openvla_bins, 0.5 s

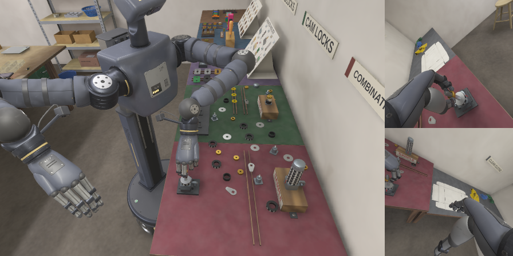R -276 164 563, 5 75 66, 85 32 -43, 96, tips 15 -12 123, 21 106 124, 4 106 125, -13 107 122, -28 104 102. L -28 150 810, 5 75 66, 13 -66 74, 14, tips 15 -33 124, 24 -62 125, 7 -62 125, -10 -43 56, -22 -42 51. Camera 753, -5 -75 -66

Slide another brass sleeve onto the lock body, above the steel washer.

128 128 128 128 128 128 255 128 128 128 128 128 128 128 128 128 128 128 128 128 128 128 130 150 148 128 128 128 1 128 128 128 128 128 128 128 128 128 128 128 128 128 128 128
